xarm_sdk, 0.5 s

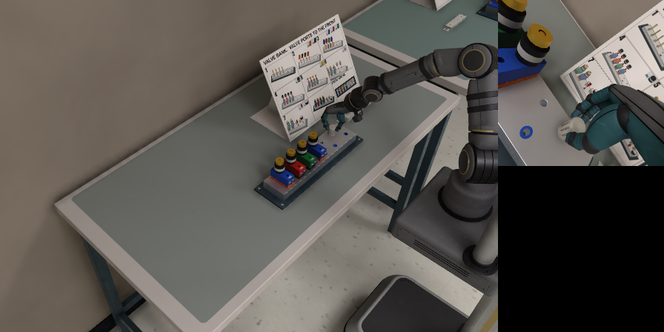R 536 -20 73, -2 0 -100, 98 21 -2, 18, tips 11 25 104, 20 54 105, 5 56 105. Base. Camera -119 1092 1173, 48 -51 -71, -73 -68 0
arm.set_servo_cartesian([535.6, -19.6, 72.6, -179.1, -0.1, 102.0])
arm.set_gripper_position(189)
arm.move_thumb(10.8, 24.7, 104.0)
arm.move_index(20.3, 54.2, 104.5)
arm.move_middle(5.0, 56.1, 104.6)
base.move(0.0, 0.0, 0.0)

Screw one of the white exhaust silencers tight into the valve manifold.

arm.set_servo_cartesian([537.4, -20.8, 75.5, -180.1, -0.1, 77.2])
arm.set_gripper_position(33)
arm.move_thumb(13.8, 42.7, 98.0)
arm.move_index(19.3, 47.2, 102.5)
arm.move_middle(5.0, 48.1, 101.6)
base.move(-0.1, -0.1, 0.0)
